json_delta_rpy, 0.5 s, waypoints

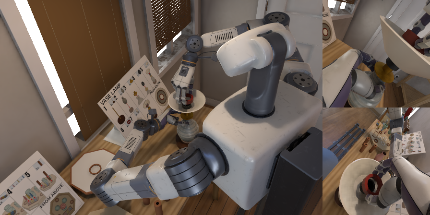R 450 -98 285, -1 0 -100, -35 94 0, 48, tips 15 13 124, 24 77 125, 6 76 125, -10 42 56, -22 41 51. L 453 -94 157, -61 -73 -31, -77 64 0, 36, tips 15 -20 124, 24 -69 126, 6 -73 125, -10 -43 56, -22 -42 51. Base. Camera -247 485 1066, 62 -40 -67, -61 -79 -9

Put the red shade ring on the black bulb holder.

{"right": {"position": {"x": -0.7, "y": 0.0, "z": -3.8}, "rotation": {"roll": 0.1, "pitch": -0.1, "yaw": -0.1}, "grip": 0.35, "thumb": {"thumb_x": 0.8, "thumb_y": 22.7, "thumb_z": -4.0}, "index": {"index_x": -1.2, "index_y": -11.8, "index_z": -1.9}, "middle": {"middle_x": 0.5, "middle_y": -11.6, "middle_z": -3.0}, "ring": {"ring_x": -0.2, "ring_y": 0.2, "ring_z": -0.2}, "little": {"little_x": 0.4, "little_y": 0.0, "little_z": -0.1}}, "left": {"position": {"x": -0.2, "y": 0.0, "z": 0.1}, "rotation": {"roll": 0.1, "pitch": 0.2, "yaw": 0.3}, "grip": 0.22, "thumb": {"thumb_x": 5.8, "thumb_y": -25.2, "thumb_z": -6.3}, "index": {"index_x": -1.9, "index_y": 12.0, "index_z": -3.1}, "middle": {"middle_x": -1.0, "middle_y": 13.8, "middle_z": -4.8}, "ring": {"ring_x": -0.1, "ring_y": -0.2, "ring_z": 0.0}, "little": {"little_x": 0.6, "little_y": 0.8, "little_z": 0.5}}}
